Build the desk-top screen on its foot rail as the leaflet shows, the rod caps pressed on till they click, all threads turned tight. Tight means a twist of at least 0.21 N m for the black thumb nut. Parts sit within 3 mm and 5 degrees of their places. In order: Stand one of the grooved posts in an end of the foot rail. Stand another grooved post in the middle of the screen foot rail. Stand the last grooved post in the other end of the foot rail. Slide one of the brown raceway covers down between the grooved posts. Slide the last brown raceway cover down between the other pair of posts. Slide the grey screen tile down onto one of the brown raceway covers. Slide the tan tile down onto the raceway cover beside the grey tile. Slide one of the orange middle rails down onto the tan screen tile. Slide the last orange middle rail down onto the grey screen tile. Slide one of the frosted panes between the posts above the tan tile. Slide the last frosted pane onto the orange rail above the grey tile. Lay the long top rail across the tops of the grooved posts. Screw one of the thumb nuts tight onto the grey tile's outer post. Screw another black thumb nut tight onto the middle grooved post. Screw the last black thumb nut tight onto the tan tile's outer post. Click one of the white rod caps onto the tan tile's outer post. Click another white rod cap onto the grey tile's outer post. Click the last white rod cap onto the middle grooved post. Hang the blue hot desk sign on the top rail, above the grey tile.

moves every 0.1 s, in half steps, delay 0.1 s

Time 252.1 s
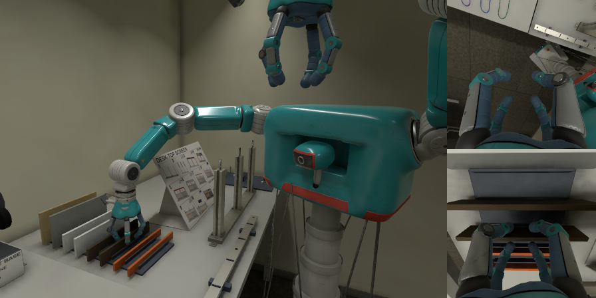C511 R421607423500600499592500539038t500474623i525500623m500525623r474500623e456514474 L519488335500600500434500575050t500531623i532500623m500468623r468500623e588450352

hold
R502498501
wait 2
Rt500505500i495500500m500496500r505500500
Rt500512500i488500500m500488500r512500500
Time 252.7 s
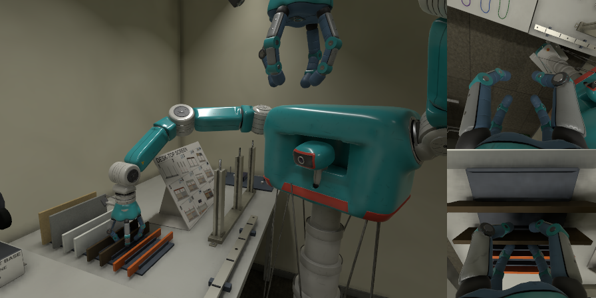C511 R421608423500600499592501539038t500474623i525500623m500525623r474500623e456516474 L519488335500600500434500575050t500531623i532500623m500468623r468500623e588450352

Rt500512500i488500500m500488500r512500500
Rt500505498i492500497m500492497r508500497
Rt500503499i496500499m500496499r504500499
Rt500505498i493500497m500493497r507500497
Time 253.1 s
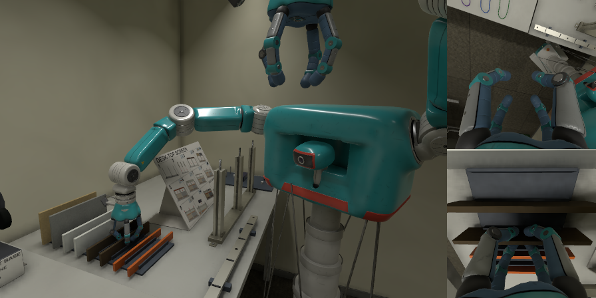C511 R421608423500600499592501539016t500485622i514500622m500514622r486500622e456516474 L519488335500600500434500575050t500531623i532500623m500468623r468500623e588450352

Rt500512495i483500492m500484492r516500492
Rt500518490i475500484m500475484r525500484
Ri476500484r524500484
Rr522500485
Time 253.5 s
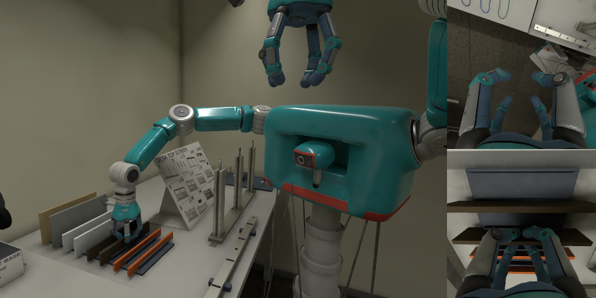C511 R421608423500600499592501539009t500489622i511500622m500511621r489500621e456516474 L519488335500600500434500575050t500531623i532500623m500468623r468500623e588450352

Rt500514491i478500485m500479486r521500486
Rt500513492i479500487m500480487r520500487
hold
R502496501i480500487
R502484501
R503468499m500481488r520500488
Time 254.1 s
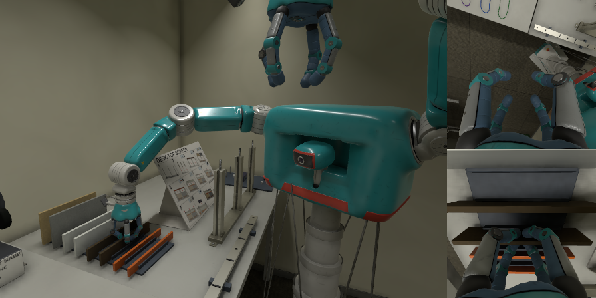C511 R421608423500600499592501539009t500489622i511500622m500511621r489500621e456516474 L519488335500600500434500575050t500531623i532500623m500468623r468500623e588450352

R508454498
R515442495
R522426490
R531414486e504438505
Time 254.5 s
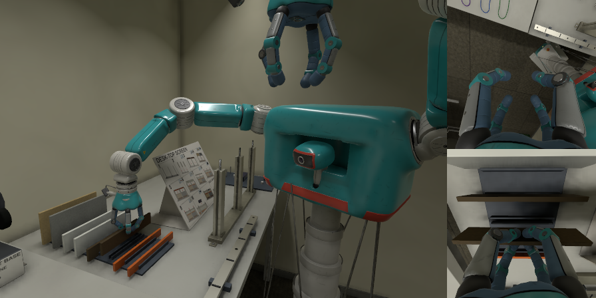C511 R424595421499600499592501539009t500489622i511500622m500511621r489500622e456506477 L519488335500600500434500575050t500531623i532500623m500468623r468500623e588450352

R534408485t500512493i481500488r519500488e508436507
R535408484
R537410485
R537410485
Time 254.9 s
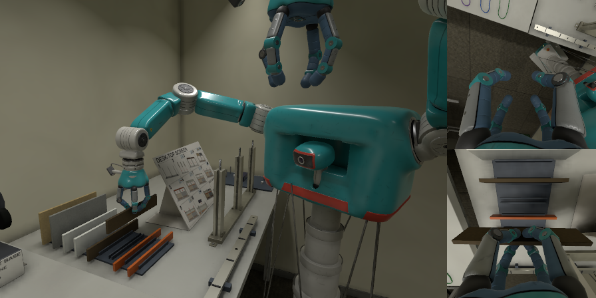C511 R431575417499600499592501539009t500489622i511500622m500511621r489500622e458493479 L519488335500600500434500575050t500531623i532500623m500468623r468500623e588450352

R537410485
R535408484m500482489r518500488
R535408484r518500489
R537412485
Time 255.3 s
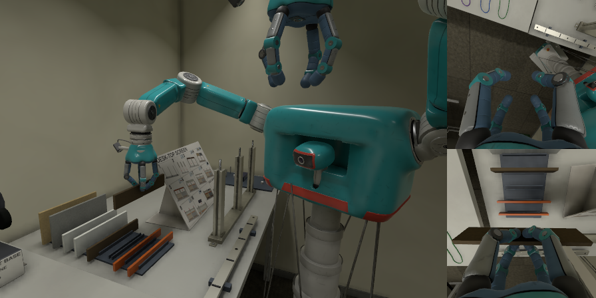C511 R439556413499600499592501539009t500489622i511500622m500511621r489500622e461483481 L519488335500600500434500575050t500531623i532500623m500468623r468500623e588450352

R533420487
R528430488
R522444490
R516458493e511478493
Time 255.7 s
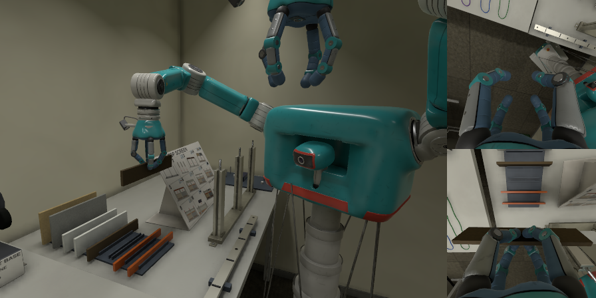C511 R445542411499600499592501539009t500489622i511500622m500511621r489500622e463478481 L519488335500600500434500575050t500531623i532500623m500468623r468500623e588450352

R509476496
R504490500
hold
hold
hold
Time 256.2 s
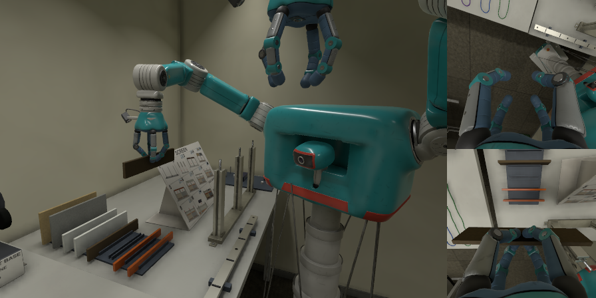C511 R446538410500600499592501539009t500489622i511500622m500511621r489500622e465475480 L519488335500600500434500575050t500531623i532500623m500468623r468500623e588450352

B500500497
B500500491
B500500484
B501499478
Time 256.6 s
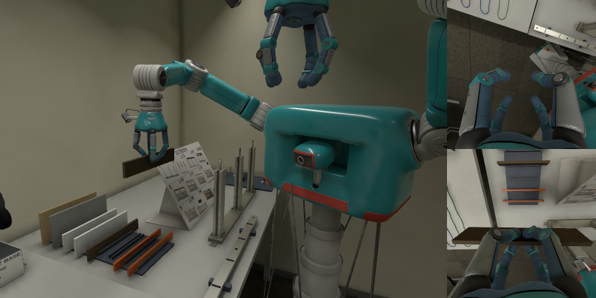C511 R446538412500600499593500538009t500489622i511500622m500511621r489500622e465475481 L518488336500600500435500576050t500531623i532500623m500468623r468500623e588450352

R502496504 L502496504 B501499472
L499498502 B501498466
B501496461
B501495457
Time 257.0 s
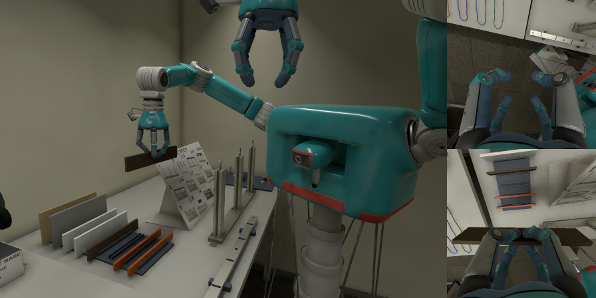C511 R444538424499600499596501529009t500489622i511500622m500511621r489500622e469475490 L509488342500600500442500582050t500531623i532500623m500468623r468500623e580450351

B502493452
R501496503 B502491448
Ri482501489r518501489 L499498502 B501490446
R502496501 B502487441
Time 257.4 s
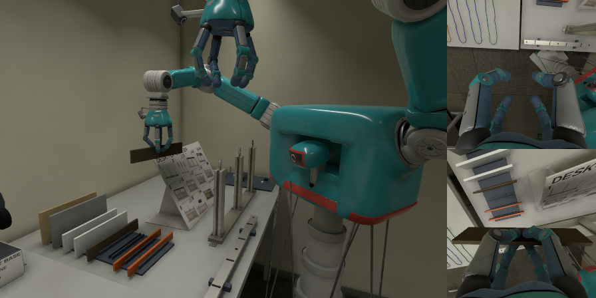C511 R442538445500600499599500514009t500489622i511500622m500511621r489500622e477475505 L494488354500600500455500590050t500531623i532500623m500468623r468500623e566450351

L501496503 B503485436
B503483436
B503480435
R503496499 B502478432
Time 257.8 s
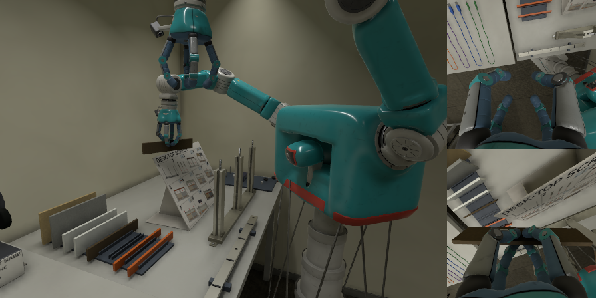C511 R445538473499600500600500493009t500489622i511500622m500511621r489500622e492475524 L476488373500600500476500597050t500531623i532500623m500468623r468500623e547450355

B503475433
B503472431
B503469433
R500498500i482501489r518501489 B502466436
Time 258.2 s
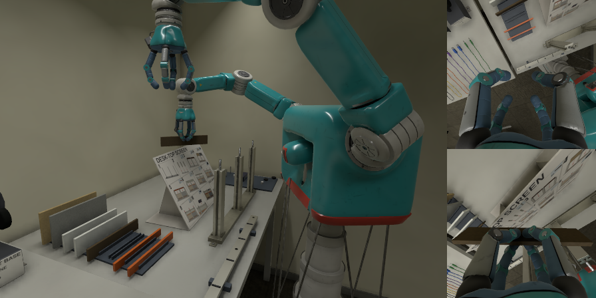C511 R456538505499600500595501467009t500489622i511500622m500511621r489500622e514475542 L460488401500600500501500600050t500531623i532500623m500468623r468500623e525450365

R503496499i482501489r518501489 B501462439
Ri482501489r518501489 B501459440
Ri482501489r518501489 L502498501 B502456440
Ri482501489r518501489 B501453440
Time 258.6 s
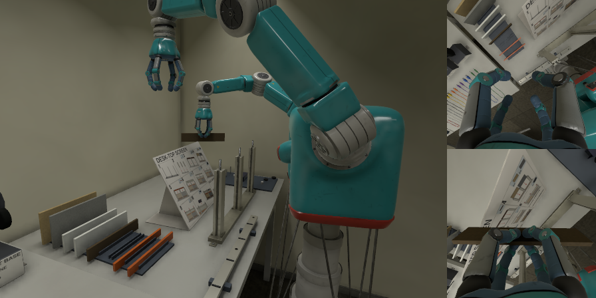C511 R474538533499600500583501445009t500489622i511500622m500511621r489500622e540475554 L452487430500600500526500596050t500531623i532500623m500468623r468500623e505450380

R500498500501500498500i482501489r518501489 B500450441
Ri482501489r518501489 B501447444
Ri482501489r518501489 B501444448
Ri482501489r518501489 B501441449
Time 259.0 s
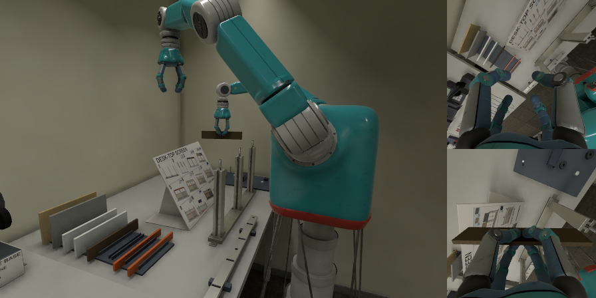C511 R496538554500600500568500426009t500489622i511500622m500511621r489500622e565475559 L450487460500600500549500587050t500531623i532500623m500468623r468500623e489450399

R502496501i482501489r518501489 B503438452
Ri482501489r518501489 B504436451
Ri482501489r518501489 B507434453
Ri482501489r518501489 B509432461
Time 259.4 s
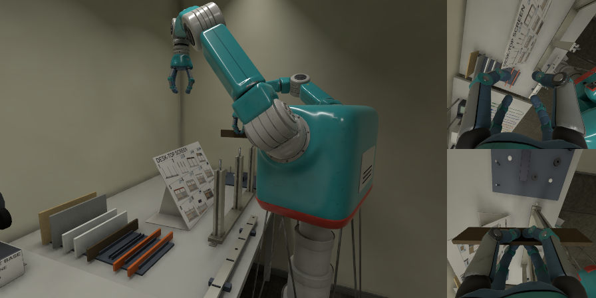C511 R520538567500600500551500414009t500489622i511500622m500511621r489500622e588475558 L455487485500600500566500575050t500531623i532500623m500468623r468500623e481450417

Ri482502489r518502489 B509430466
R499496497i482502489r518502489 B509428472
Ri482502489r518502489 B508426479
Ri482502489r518502489 B507425484
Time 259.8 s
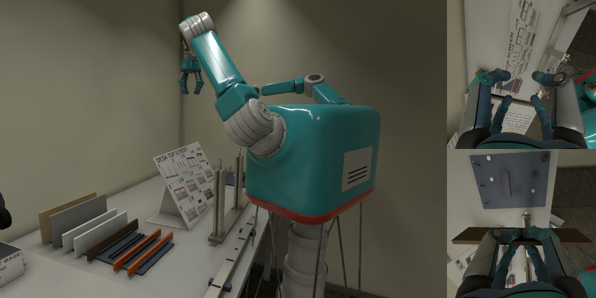C511 R538538576500600500537500407009t500489622i511500622m500511621r489500622e605475555 L461487505500600500577500564050t500531623i532500623m500468623r468500623e475450434

Ri482502489m500483490r518502489 B507423489
Ri482502489r518502489 B506422495
Ri482502489r518502489 B505421501
R499496497i482502489r518502489 B504420507
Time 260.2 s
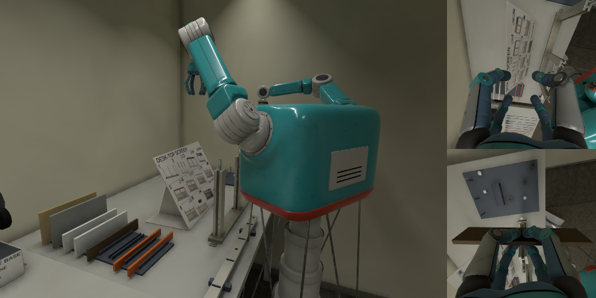C511 R549538580500600500528500404009t500489622i511500622m500511621r489500622e615475552 L465488516500600500583500556050t500531623i532500623m500468623r468500623e473450445

Ri482502489r518502489 B503419513
Ri482502489r518502489
Ri482502489r518502489
Ri482502489r518502489
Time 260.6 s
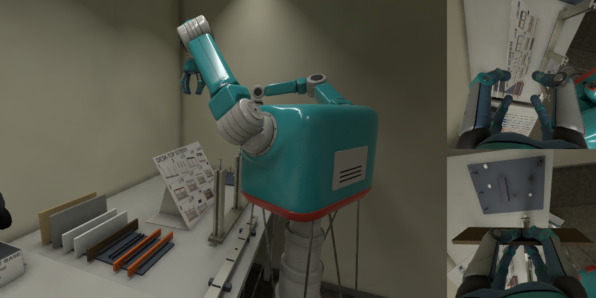C511 R540538578500600500533500406009t500489622i511500622m500511621r489500622e609475555 L461488510500600501579500561050t500531623i532500623m500468623r468500623e473450441

R508498502i482502489r518502489
Ri482502489r518502489 L504498500
Ri482502489r518502489
Ri482502489r518502489 L494498494
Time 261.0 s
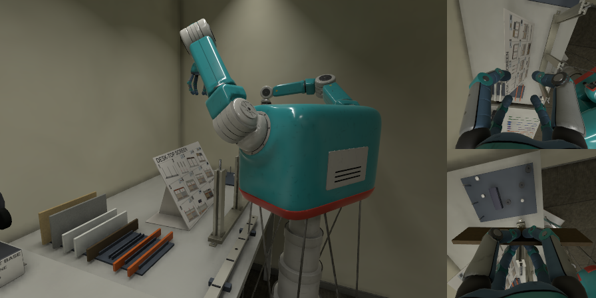C511 R551539581500600500525500403009t500489622i511500622m500511621r489500622e618475551 L467488519500600500584500555050t500531623i532500623m500468623r468500623e473450448

Ri482502489r518502489
Ri482502489r518502489
Ri482502489r518502489
R502498501i482502489r518502489 B498500504
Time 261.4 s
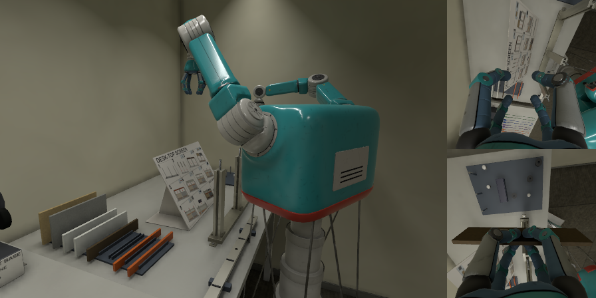C511 R548538579500600500529500404009t500489622i511500622m500511621r489500622e615475552 L466487515500600501582500557050t500531623i532500623m500468623r468500623e474450445

Ri482502489r518502489 L500498500 B488497520
R496496495i482502489r518502489 B471497504
Ri482502489r518502489 B462500475
R516490493i482502489r518502489 L515492490 B459504445
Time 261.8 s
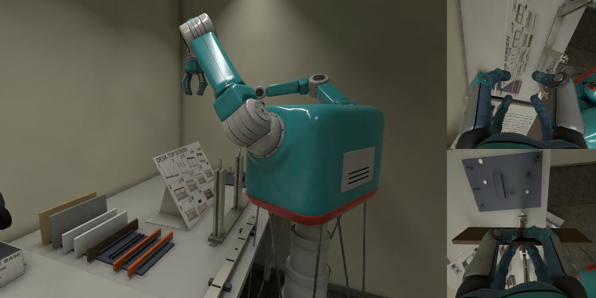C511 R546539572501600500533500406009t500489622i511500622m500511621r489500622e612475550 L466488504501600500579499561050t500532623i532500623m500468623r468500623e478450434

Ri482502489r518502489 B464502455
Ri482502489r518502489 B476501463
Ri482502489r518502489
Ri482502489r518502489
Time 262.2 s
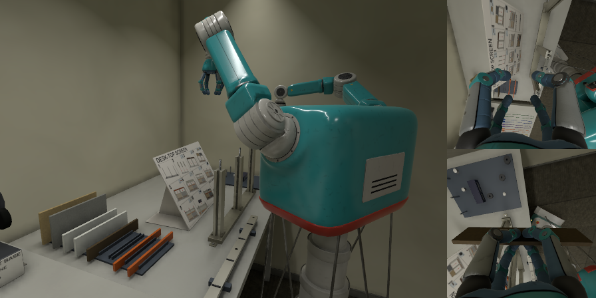C511 R568538562500600500524500403009t500489622i511500622m500511621r489500622e633475533 L483487502500600500585500553050t500532623i532500623m500468623r468500623e487450432

R497498501i482502489r518502489 L499498502
Ri482502489r518502489
Ri482502489r518502489
Ri482502489r518502489
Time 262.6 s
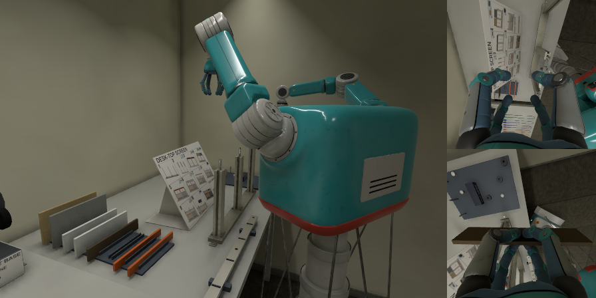C511 R570538562500600500522500403009t500489622i511500622m500511621r489500622e635475531 L484487503500600500586500552050t500532623i532500623m500468623r468500623e487450433

Ri482502489r518502489
Ri482502489r518502489
Ri482502489r518502489
Ri482502489r518502489
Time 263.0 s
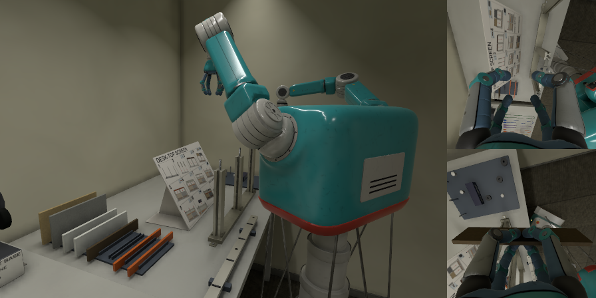C511 R570538563500600500522500403009t500489622i511500622m500511621r489500622e635475532 L483488504500600500586500552050t500532623i532500623m500468623r468500623e487450433

R499496497500502500500i482502489r518502489
R493496491500506500500i482502489r518502489
R488496486500510500500i482502489r518502489
R483496481500514500500i482503489r518503489
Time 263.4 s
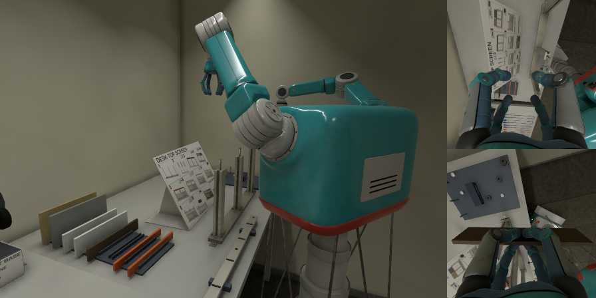C511 R569538562500600500519500402009t500489622i511500622m500511621r489500622e634475531 L484488504500600500586500552050t500532623i532500623m500468623r468500623e487450433

R477496477500520500500i482503489r518503489
R468496467500528500500i482503489r518503489
R462496461502534501500i482503489r518503489
R457494458502536501500i482503489r518503489
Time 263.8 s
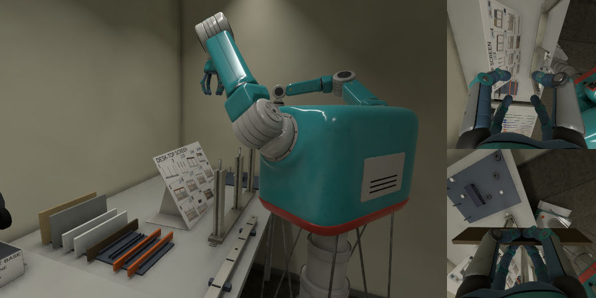C511 R563538556500600500501500400009t500489622i511500622m500511621r489500622e630473531 L484488504500600500586500552050t500532623i532500623m500468623r468500623e487450433

R457494458500536500500i482503489r518503489
R457494458500536500500i482503489r518503489
R459494459499536502500i482503489r518503489
R460496458499536502500i482503489r518503489
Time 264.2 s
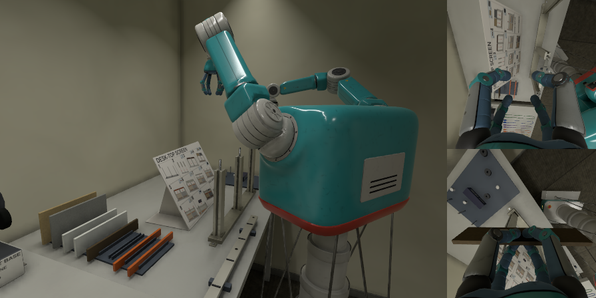C511 R553537547500600501474501403009t500489622i511500622m500511621r489500622e623470528 L484488504500600500586500552050t500532623i532500623m500468623r468500623e487450433

R457496458500536500500i482503489r518503489
R457494458500536500500i482503489r518503489
R457494458500536500500i482503489r518503489e458484477
R457494458502536501500i482503489r518503489
